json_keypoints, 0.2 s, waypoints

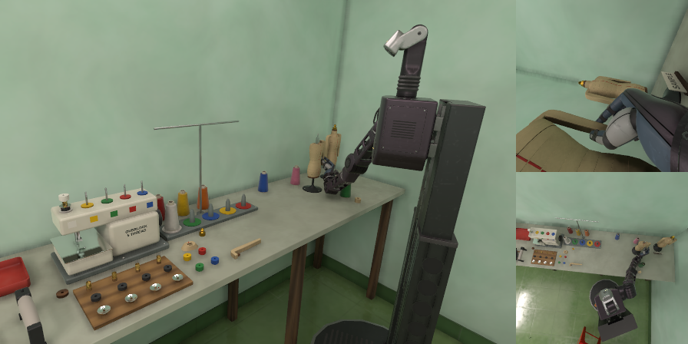R 387 -588 172, 72 -30 62, -38 -92 0, 4, tips 13 26 104, 14 46 106, 6 38 53, -9 36 47, -18 35 43. Base. Camera 107 1169 625, 34 -89 -30, -93 -37 5
{"arm": {"points": [300.6, -552.3, 97.5, 391.9, -577.1, 172.3, 382.8, -599.3, 172.2], "thumb": [12.8, 25.5, 104.4], "index": [13.5, 46.3, 105.6], "middle": [5.6, 38.0, 53.0], "ring": [-8.9, 35.7, 47.1], "little": [-18.3, 34.9, 42.8]}, "base": [0.0, 0.0, 0.000]}

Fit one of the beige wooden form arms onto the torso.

{"arm": {"points": [301.1, -552.7, 96.8, 391.1, -579.2, 172.4, 383.5, -597.7, 172.3], "thumb": [12.8, 26.5, 104.4], "index": [13.5, 45.3, 105.6], "middle": [5.6, 38.0, 52.8], "ring": [-9.1, 35.9, 46.8], "little": [-17.6, 34.1, 43.4]}, "base": [0.0, 0.1, 0.000]}
